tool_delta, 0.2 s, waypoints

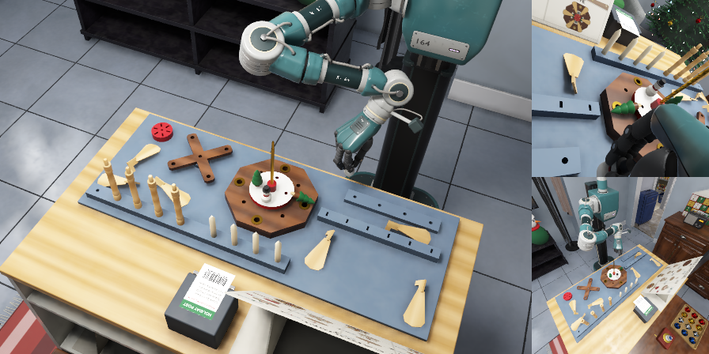R 221 1048 894, -2 100 -2, -85 -3 -52, 6, tips 15 34 124, 23 53 125, 6 58 126, -9 41 58, -21 40 52. Base. Camera 1948, 1 78 63, 100 -1 0

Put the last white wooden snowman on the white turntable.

R464546492500498526494t500514496i499495498m500491496r499500499l500500500 B500500500
